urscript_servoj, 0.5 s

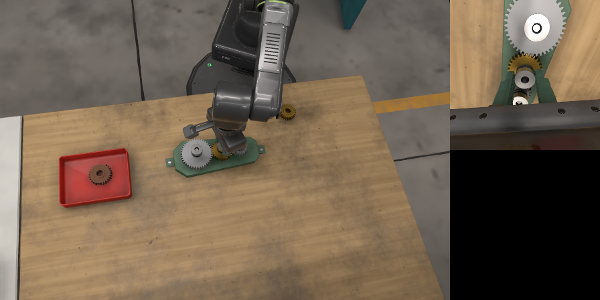R joints -10 34 74 0 71 -123, 591 31 73, 0 0 -100, -72 -69 0, 29. Torso joints 345. Base. Camera 952 85 929, -38 -5 -92, -29 96 7
servoj([-0.1832, 0.5970, 1.2976, -0.0039, 1.2451, -2.1486])
rq_move(188)
set_torso([0.345])
set_base([0.000, 0.000, 0.0000])

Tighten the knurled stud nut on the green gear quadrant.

servoj([-0.1837, 0.5951, 1.3004, -0.0043, 1.2399, -1.0385])
rq_move(206)
